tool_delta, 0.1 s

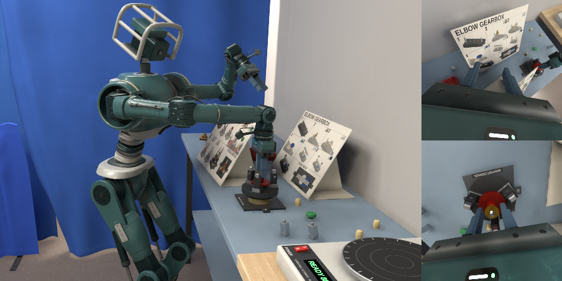R 191 465 1478, -1 100 0, -20 0 98, 37. L 228 213 1884, 61 70 -37, -51 -1 -86, 50. Base. Camera 580, 1 23 97, 100 -3 0

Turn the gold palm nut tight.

R500500500500500498500 L500500500 B500500500
